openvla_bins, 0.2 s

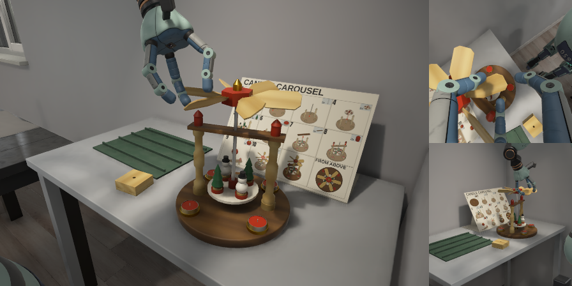R -47 -87 470, 34 94 -4, -90 33 29, 57, tips 0 -37 147, 31 18 146, -32 18 146. Base. Camera 399, 1 -92 -40

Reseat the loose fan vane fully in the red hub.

127 99 117 158 119 152 103 128 128 128 128 128 128 128 128 128 128 128 128
